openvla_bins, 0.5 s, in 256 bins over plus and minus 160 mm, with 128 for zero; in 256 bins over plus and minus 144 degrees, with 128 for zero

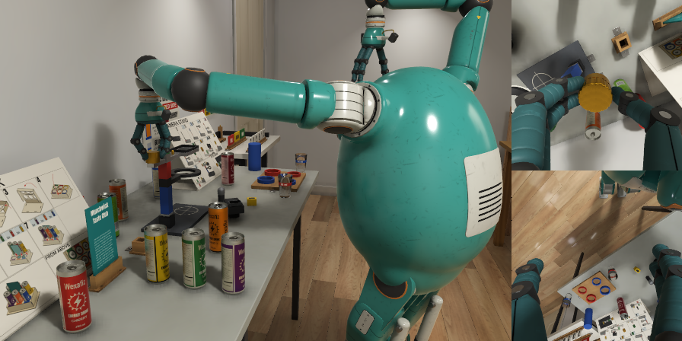R 368 -299 1384, 0 97 26, -77 17 -62, 126, tips 0 -75 146, 12 74 147, -12 74 147. L -292 -47 1233, -1 97 24, -70 16 -69, 29, tips 0 23 144, 12 -22 146, -12 -24 146. Base. Camera 523, 0 -97 -25

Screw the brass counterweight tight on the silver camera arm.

128 128 128 128 128 128 255 128 128 128 128 128 128 128 128 128 127 128 129 127 183 141 29 128 128 128 128 128 128 128 128 128 128 128 128
